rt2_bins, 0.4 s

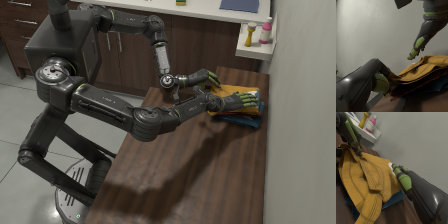R 676 -1 40, 33 18 -93, 78 49 38, 29, tips 56 104 74, 27 143 97, 4 153 102, -18 145 97, -40 123 85. L 607 133 68, 86 6 -50, -50 -3 -86, 2, tips 15 -36 125, 20 -53 126, 4 -51 127, -12 -47 122, -28 -49 110. Base. Camera 442 -938 933, -4 72 -70, 100 6 1

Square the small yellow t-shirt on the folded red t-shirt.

0 128 128 128 128 128 128 178 128 128 128 128 128 128 128 128 128 128 128 128 128 128 128 127 128 131 128 128 128 160 127 155 132 129 102 131 127 105 129 127 108 128 128 111 128 128 128 128
